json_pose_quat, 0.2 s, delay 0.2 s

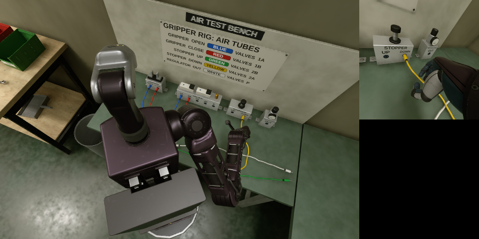R 135 -485 82, 34 2 -94, 5 -100 0, 8, tips 14 25 91, 14 55 92, 5 36 63, -9 34 55, -18 33 50. Base. Camera -171 -41 1046, 44 -16 -89, -32 -95 1
{"arm": {"position": [0.135, -0.485, 0.082], "rotation": [0.006, -0.985, -0.025, -0.173], "gripper": 0.008, "thumb": [0.014, 0.025, 0.091], "index": [0.014, 0.055, 0.092], "middle": [0.005, 0.036, 0.063], "ring": [-0.009, 0.034, 0.055], "little": [-0.018, 0.033, 0.050]}, "base": [0.000, 0.000, 0.000]}

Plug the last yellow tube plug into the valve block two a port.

{"arm": {"position": [0.135, -0.483, 0.084], "gripper": 0.009, "index": [0.014, 0.054, 0.092], "middle": [0.005, 0.037, 0.063]}, "base": [0.002, 0.070, 0.000]}
